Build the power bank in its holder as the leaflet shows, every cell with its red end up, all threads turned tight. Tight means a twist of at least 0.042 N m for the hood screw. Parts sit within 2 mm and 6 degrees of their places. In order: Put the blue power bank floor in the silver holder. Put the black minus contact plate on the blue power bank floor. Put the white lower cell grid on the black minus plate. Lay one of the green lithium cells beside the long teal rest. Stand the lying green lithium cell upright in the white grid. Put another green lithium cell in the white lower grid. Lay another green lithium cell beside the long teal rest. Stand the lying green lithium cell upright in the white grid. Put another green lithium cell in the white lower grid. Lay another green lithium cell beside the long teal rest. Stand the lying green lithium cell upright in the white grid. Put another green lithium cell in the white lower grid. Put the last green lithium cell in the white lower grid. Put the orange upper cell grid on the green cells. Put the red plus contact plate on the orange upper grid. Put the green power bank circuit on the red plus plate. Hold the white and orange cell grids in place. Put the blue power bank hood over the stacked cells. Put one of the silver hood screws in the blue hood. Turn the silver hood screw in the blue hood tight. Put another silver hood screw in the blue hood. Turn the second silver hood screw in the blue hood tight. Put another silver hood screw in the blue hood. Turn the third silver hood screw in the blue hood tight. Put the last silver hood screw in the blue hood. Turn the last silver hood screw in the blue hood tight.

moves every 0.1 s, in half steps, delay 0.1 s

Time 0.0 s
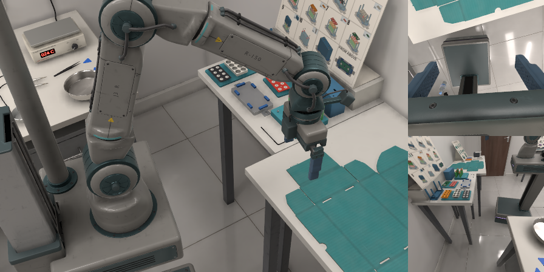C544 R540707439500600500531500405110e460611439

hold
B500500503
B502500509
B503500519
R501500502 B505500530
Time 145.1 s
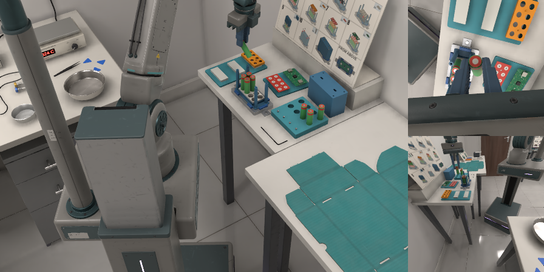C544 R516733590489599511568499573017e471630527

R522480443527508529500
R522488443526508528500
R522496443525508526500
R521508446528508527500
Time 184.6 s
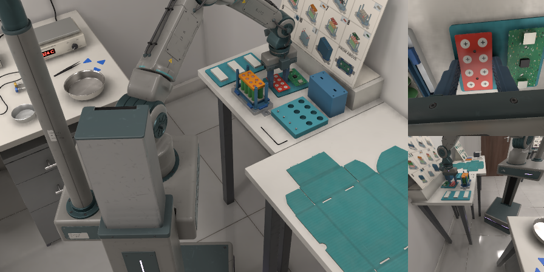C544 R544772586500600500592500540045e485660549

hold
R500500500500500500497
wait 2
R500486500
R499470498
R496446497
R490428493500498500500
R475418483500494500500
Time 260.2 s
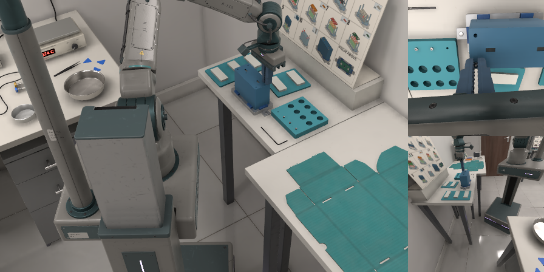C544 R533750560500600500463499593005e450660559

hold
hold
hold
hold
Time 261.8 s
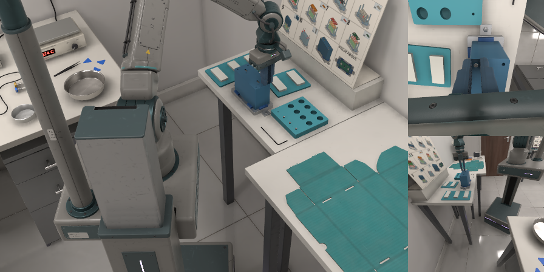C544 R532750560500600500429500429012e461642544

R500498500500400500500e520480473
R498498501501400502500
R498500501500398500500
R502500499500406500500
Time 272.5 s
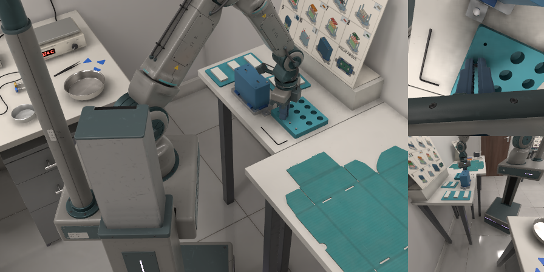C544 R545770541500600500554500584005e499639517

R498470501500498500500e481484498
R496460502500488500500
R494458505500478500500
R490452511500470500500
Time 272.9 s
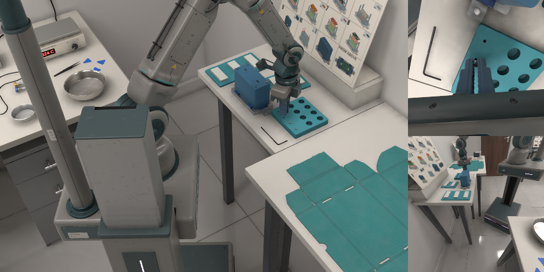C544 R545764541500600500549500587005e495635515

R483450517500464500500
R478452524500462500500
R474456530500462500500
R472460535500462500500
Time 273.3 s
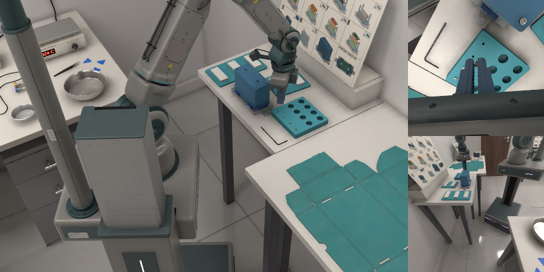C544 R541754545501600501526499597005e490629511

R469464537500462500500
R469468537498464501500
R468472539501464502500
R464476541501462502500
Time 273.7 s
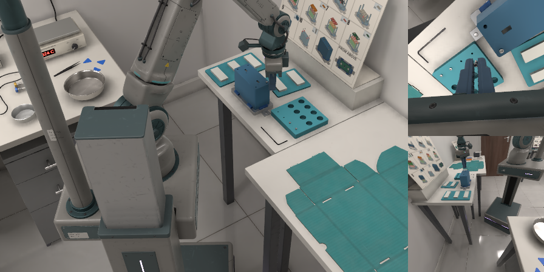C544 R534746552500600500499500600005e485626510

R464478541500462500500
R463480544500462500500
R463484544500464500500
R463488544500464500500
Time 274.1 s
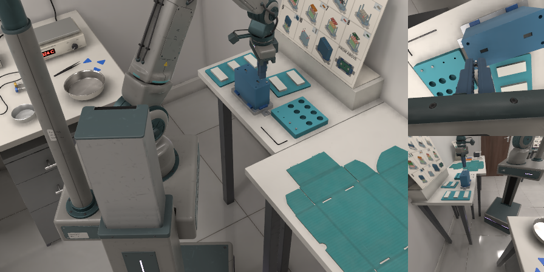C544 R526742561500600501471499596005e482625510

R461490545500462500500
R461494545500462500500
R461498545501462502500
R461504545501464502500
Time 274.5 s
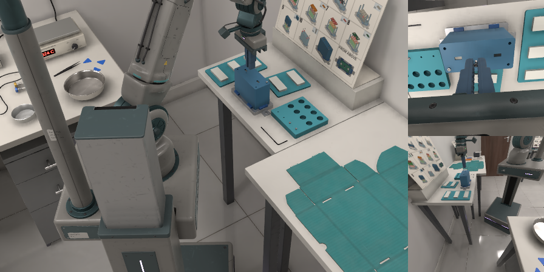C544 R518740570500600501446500584005e480626513

R464510541502464499500
R471520533502468499500
R480526523500474500500
R492524511500482500500
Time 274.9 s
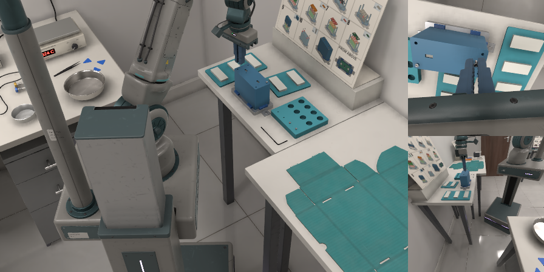C544 R511743578500600501427499569005e481628517

R497518504500490500500e515508504
R498510501e513506500
R500504500
hold
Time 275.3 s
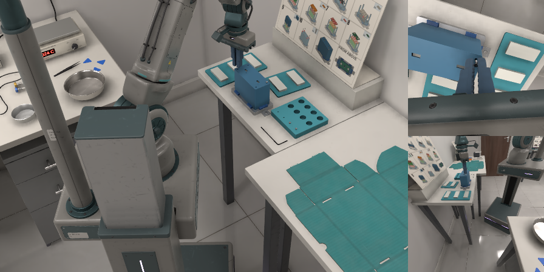C544 R510746579500600501423499564005e483629517

hold
hold
hold
R500504500
R500506500e508504498
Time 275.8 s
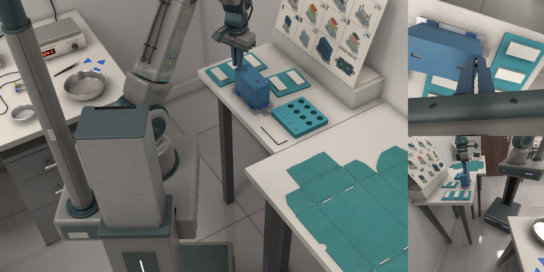C544 R510746579500600501423499564005e483629517

R500506500e511504495
Re511502495
R500502500
R500504500
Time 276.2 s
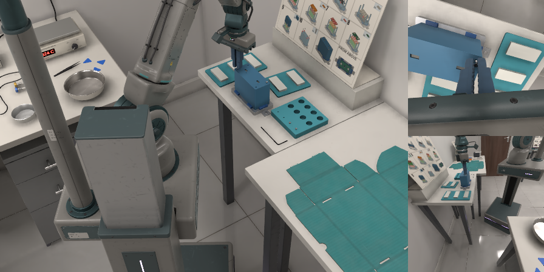C544 R510747579500600501423499564005e485630517

hold
R500502500
R500504500
R500508500
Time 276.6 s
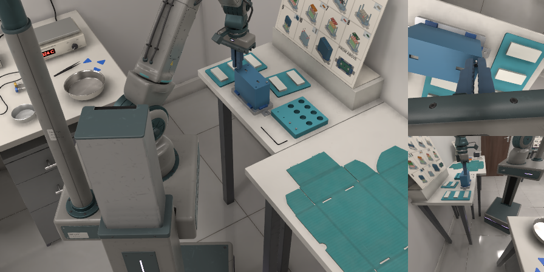C544 R510748579500600501423499564005e486630517

hold
hold
hold
R500500500500546500500
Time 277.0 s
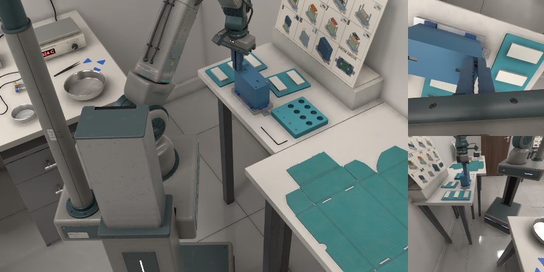C544 R510749579500600501423499564005e486631518

R500500500500592500500
R500500500500614500500
R500500500500614500500
R500500500500614500500
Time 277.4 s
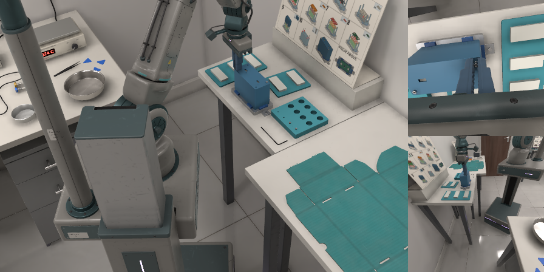C544 R510749579500600501476499597005e480630521

R500500500500614500500
R500500500502614499500
R500500500502614499500
R500500500501616502500
